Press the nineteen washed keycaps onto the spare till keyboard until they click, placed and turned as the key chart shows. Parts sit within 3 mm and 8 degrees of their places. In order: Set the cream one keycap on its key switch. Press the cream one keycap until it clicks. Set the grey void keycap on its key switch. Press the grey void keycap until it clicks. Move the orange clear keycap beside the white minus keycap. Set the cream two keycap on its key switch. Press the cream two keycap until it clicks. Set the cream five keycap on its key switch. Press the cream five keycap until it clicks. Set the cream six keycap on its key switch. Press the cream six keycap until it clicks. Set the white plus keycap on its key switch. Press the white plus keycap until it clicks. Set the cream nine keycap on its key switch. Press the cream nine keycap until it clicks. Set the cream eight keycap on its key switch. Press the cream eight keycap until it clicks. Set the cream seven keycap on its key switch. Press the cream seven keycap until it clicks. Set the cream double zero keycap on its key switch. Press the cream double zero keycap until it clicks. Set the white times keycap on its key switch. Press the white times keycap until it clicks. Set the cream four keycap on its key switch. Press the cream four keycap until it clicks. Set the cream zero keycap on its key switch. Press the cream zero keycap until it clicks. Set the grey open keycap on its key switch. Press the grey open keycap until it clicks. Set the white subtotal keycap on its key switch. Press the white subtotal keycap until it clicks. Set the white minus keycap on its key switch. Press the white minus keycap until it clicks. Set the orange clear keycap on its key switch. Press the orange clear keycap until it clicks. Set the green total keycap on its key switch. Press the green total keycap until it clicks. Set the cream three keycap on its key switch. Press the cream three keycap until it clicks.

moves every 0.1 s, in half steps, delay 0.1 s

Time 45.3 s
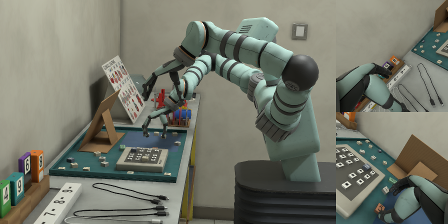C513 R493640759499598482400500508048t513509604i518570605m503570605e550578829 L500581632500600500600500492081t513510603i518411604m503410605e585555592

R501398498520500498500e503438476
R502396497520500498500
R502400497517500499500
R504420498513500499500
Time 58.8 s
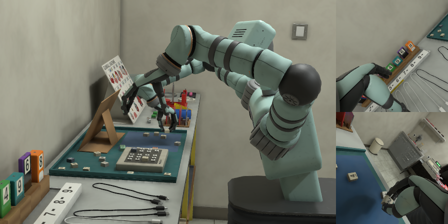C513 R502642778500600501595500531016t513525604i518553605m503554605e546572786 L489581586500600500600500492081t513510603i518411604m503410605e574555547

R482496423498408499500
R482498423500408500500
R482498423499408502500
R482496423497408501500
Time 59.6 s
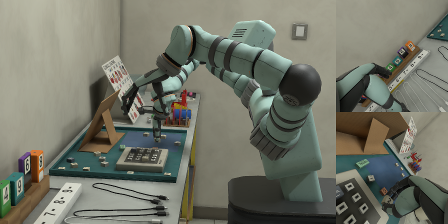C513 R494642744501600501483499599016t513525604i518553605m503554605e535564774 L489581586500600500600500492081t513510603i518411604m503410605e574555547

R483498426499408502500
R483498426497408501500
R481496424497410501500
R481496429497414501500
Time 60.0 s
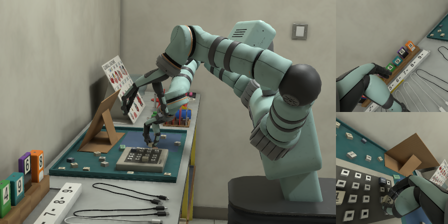C513 R490642727500600501423499564016t513525604i518553605m503554605e534563772 L489581586500600500600500492081t513510603i518411604m503410605e574555547

R486500444497428501500
R490502460497448501500
R494506480497472501500
R499508494498490499500
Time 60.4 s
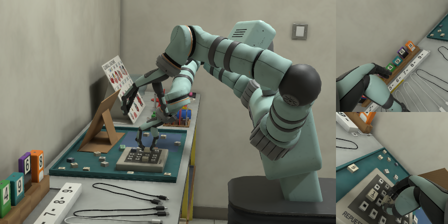C513 R486642713500600501401500514016t513525604i518553605m503554605e533565773 L489581586500600500600500492081t513510603i518411604m503410605e574555547

hold
hold
R502498501
hold
hold
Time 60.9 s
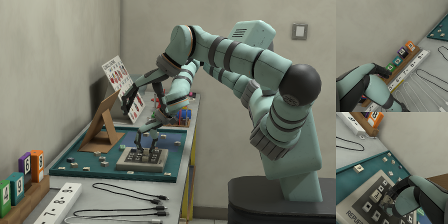C513 R486644712500600500400500509016t513525604i518553605m503554605e533566773 L489581586500600500600500492081t513510603i518411604m503410605e574555547

R501506503499502502500
R501514503
R502514501
R502510501
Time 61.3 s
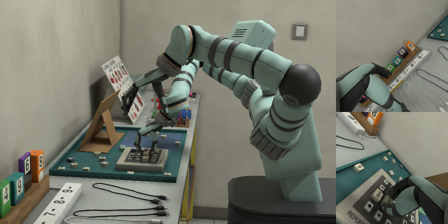C513 R486646712500600500401500510016t513525604i518553605m503554605e532567773 L489581586500600500600500492081t513510603i518411604m503410605e574555547

R502504501e495496492
Re497496493
hold
hold
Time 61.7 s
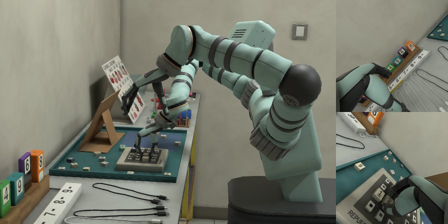C513 R486647712500600500401500510016t513525604i518553605m503554605e531567772 L489581586500600500600500492081t513510603i518411604m503410605e574555547

Rt501507499i499496499
R503498499501500503500t500502500i500499500m500499500
Rt500499500i500501500m500501500
Ri500501500m500502500
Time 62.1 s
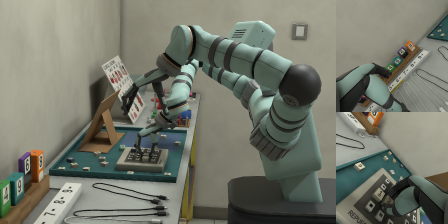C513 R486647712499600500401499510017t513524604i518554605m503554605e531567772 L489581586500600500600500492081t513510603i518411604m503410605e574555547

R502498501499500502500t500499500i500502500m500502500
R503494502t500498500i500503500m500503500
R503484502501500506500t500497500
R500476500501500510500t500498500i500502500m500502500
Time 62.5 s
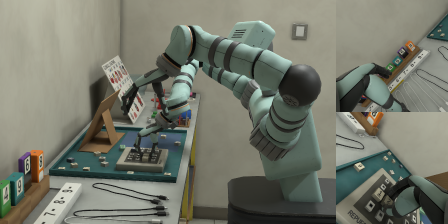C513 R486646713497600500401497510022t513522604i518556605m503557605e531567772 L489581586500600500600500492081t513510603i518411604m503410605e574555547

R487480501500500512500t500498500i500502500
R475490506501502510500m500501500
R480498506
R492506502501500503500t500499500m500501500
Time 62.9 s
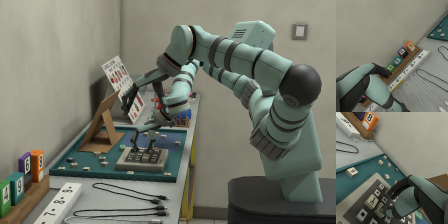C513 R482644713490600501401490511026t513520604i518558605m503558605e532566772 L489581586500600500600500492081t513510603i518411604m503410605e574555547

R500514500
R502518501
R502518504
R500516504t501498501
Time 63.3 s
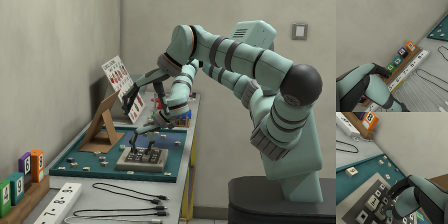C513 R482645713489599501401489511025t512522604i518559605m503559605e531567772 L490581586500600500600500492081t513510603i518411604m503410605e574555547

R498516503
Rt501496502
R500512504t502492502i500504500m500503500
R500496504t502490502m500504500
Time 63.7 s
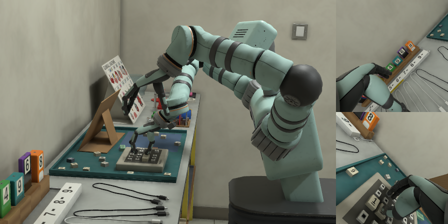C513 R482645713490600501401490511025t512522604i518559605m503559605e531568772 L490581586500600500600500492081t513510603i518411604m503410605e574555547

R498480503t502489501i500504500
R490476501499498502500t502490501
R479480496500496500500t500498500
R445488489501488498500t499503499
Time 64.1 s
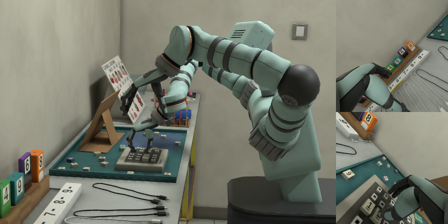C513 R479642713490600500401490510039t514511605i518563605m503563605e532566773 L489581586500600500600500492081t513510603i518411604m503410605e574555547

R406494484500482496500t499504499
R380498481499480494500
R367498478499478494500
R365498479499476494500
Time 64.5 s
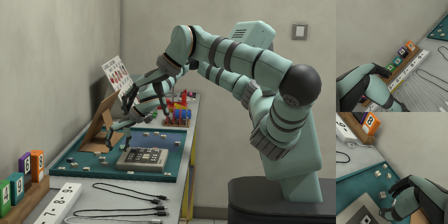C513 R454642708496600500400496494036t513515604i518563605m503563605e523570764 L489581586500600500600500492081t513510603i518411604m503410605e574555547

R367496478500476496500
R383496479499480497500
R406502484501484498500
R443520493500490500500
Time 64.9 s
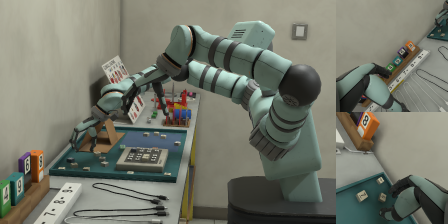C513 R431642704501600500402500481036t513515604i518563605m503563605e514577752 L489581586500600500600500492081t513510603i518411604m503410605e575555547

R476538497
R494538501
R501528503
R503514502
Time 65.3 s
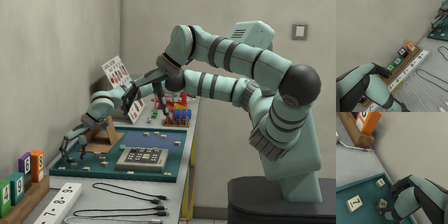C513 R425649703501600500403501478036t513515604i518563605m503563605e510586745 L489581586500600500600500492081t513510603i518411604m503410605e575555547

hold
R503498502500498500500
hold
hold
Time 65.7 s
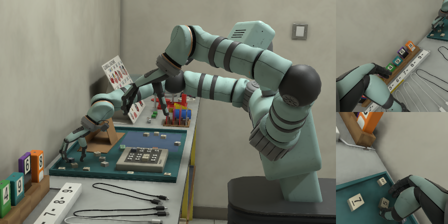C513 R425651703501600500403500477036t513515604i518563605m503563605e510587745 L489581586500600500600500492081t513510603i518411604m503410605e575555547

hold
hold
R503498502
R504498505
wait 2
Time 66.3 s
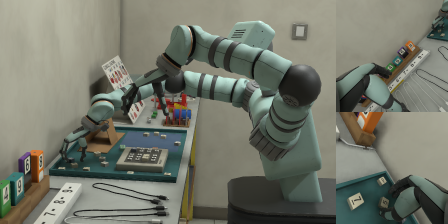C513 R425651704501600500403500477036t513515604i518563605m503563605e510587746 L489581586500600500600500492081t513510603i518411604m503410605e575555547

hold
R502504501
R502512501
R503514499
R503512499
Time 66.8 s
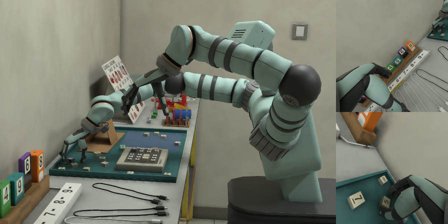C513 R425653704501600500403501477036t513515604i518563605m503563605e510588745 L489581586500600500600500492081t513510603i518411604m503410605e575555547

hold
R503500502
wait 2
Rt500502500i500497500m500497500
R504498500499500502500t500508500i500492500m500492500
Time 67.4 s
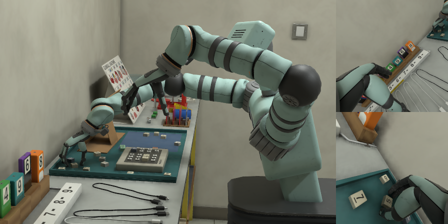C513 R425654704500600500403500477036t513515604i518563605m503563605e509589745 L489581586500600500600500492081t513510603i518411604m503410605e575555547

Rt500507500i500493500m500494500
Ri500497500m500499500
Rt499500500i500498500m500498500
Rt500503500i500495500m500495500
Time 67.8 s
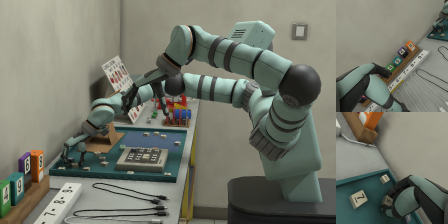C513 R425655704500600500403500477023t513521604i518557605m503557605e510589745 L489581586500600500600500492081t513510603i518411604m503410605e575555547

Rt500504500m500495500
Rm500496500
Rt500501500m500499500
Rt500505499i499496499m500498499
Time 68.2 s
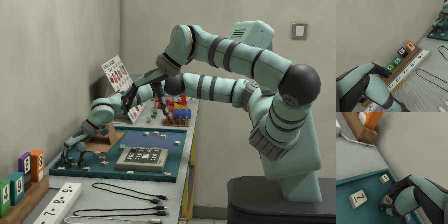C513 R425655704500600500403500477019t513523605i518553606m503554606e510589745 L489581586500600500600500492081t513510603i518411604m503410605e575555547

R502496501t501510497i499494497m500497498
R502482501t501511497i499493498
R504462500500502500500t501512497i500492498m500496499
R508442503500504500500
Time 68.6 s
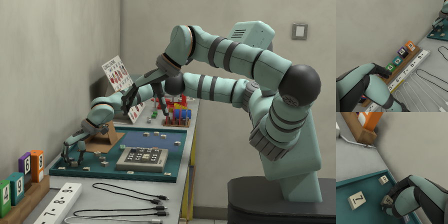C513 R425652703500600500403500477017t513524604i517553605m503553605e510589745 L489581586500600500600500492081t513510603i518411604m503410605e575555547

R514432504500510500500t500511497
R535452508500532500500
R559480511500556500500
R578494516501576498500
